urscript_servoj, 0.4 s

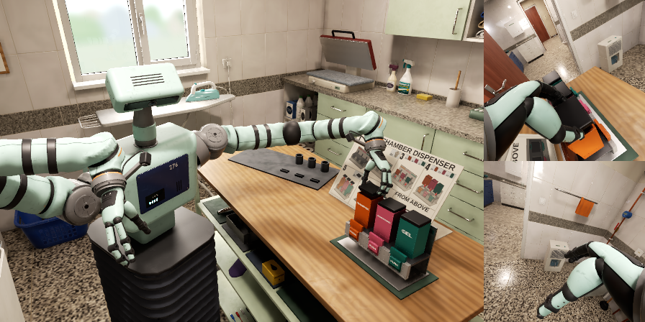R joints 11 126 36 144 -119 100 -78, 351 -261 339, 43 20 -88, 59 -80 11, 81, tips 13 -10 103, 18 89 104, 3 90 105. L joints 57 74 -27 64 135 -93 12, 557 426 218, -12 -32 -94, -92 39 -1, 51, tips 13 -8 104, 18 -72 105, 4 -73 106. Torso joints 272. Base. Camera 853 -536 760, -59 69 -43, 77 64 -3
servoj([0.1906, 2.2016, 0.6266, 2.5119, -2.0789, 1.7450, -1.3634]) # right
rq_move(0) # right
set_thumb([0.013, -0.010, 0.103]) # right
set_index([0.018, 0.089, 0.104]) # right
set_middle([0.003, 0.090, 0.105]) # right
servoj([0.9960, 1.2969, -0.4740, 1.1222, 2.3596, -1.6317, 0.2025]) # left
rq_move(92) # left
set_thumb([0.013, -0.008, 0.104]) # left
set_index([0.018, -0.072, 0.105]) # left
set_middle([0.004, -0.073, 0.106]) # left
set_torso([0.272])
set_base([0.000, 0.000, 0.0000])

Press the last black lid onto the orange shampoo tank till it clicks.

servoj([0.1888, 2.2023, 0.6266, 2.5110, -2.0787, 1.7433, -1.3629]) # right
servoj([0.9879, 1.3003, -0.4737, 1.1322, 2.3460, -1.6204, 0.1976]) # left
rq_move(140) # left
set_thumb([0.017, -0.050, 0.090]) # left
set_index([0.017, -0.043, 0.099]) # left
set_middle([0.004, -0.056, 0.103]) # left
set_base([0.000, 0.000, -0.0002])
